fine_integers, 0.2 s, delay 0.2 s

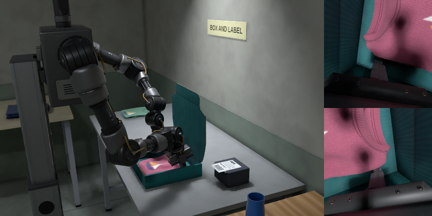R 505 -101 19, 28 1 -96, 96 1 28, 0. L 495 113 20, 27 -5 -96, -96 -2 -27, 0. Base. Camera -38 -1381 781, 31 90 -30, 94 -34 -4
50450,-10134,1937,20597,20870,2976,0,49513,11307,1976,-21068,20853,-3398,0,0,0,0

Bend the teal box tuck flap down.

50433,-9089,2041,20600,20871,2987,0,49539,10393,2005,-21067,20855,-3396,5,1,-1,-1
